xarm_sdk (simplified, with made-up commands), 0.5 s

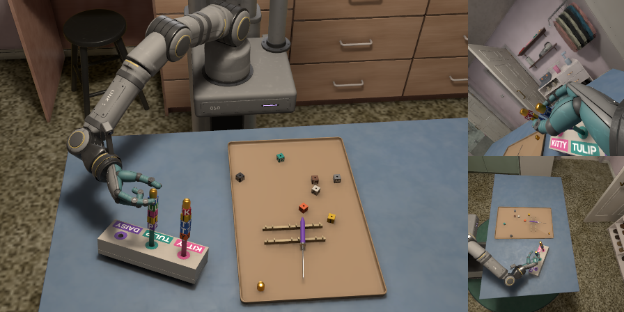R 625 -190 1012, 28 96 -3, 96 -28 -1, 16, tips 13 20 104, 13 61 105, 6 37 59. Base. Camera 1356 -87 1852, -70 6 -71, 8 100 0
arm.set_servo_cartesian([625.4, -190.0, 1012.4, -169.3, -88.0, 63.2])
arm.set_gripper_position(168)
arm.move_thumb(12.7, 20.2, 104.1)
arm.move_index(12.8, 61.0, 105.1)
arm.move_middle(5.7, 36.6, 59.5)
base.move(0.0, 0.0, 0.0)

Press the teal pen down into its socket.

arm.set_servo_cartesian([625.3, -189.0, 1011.5, -166.0, -87.9, 60.1])
arm.set_gripper_position(152)
arm.move_thumb(12.7, 20.1, 104.1)
arm.move_index(13.0, 57.7, 104.7)
arm.move_middle(5.7, 36.6, 59.9)
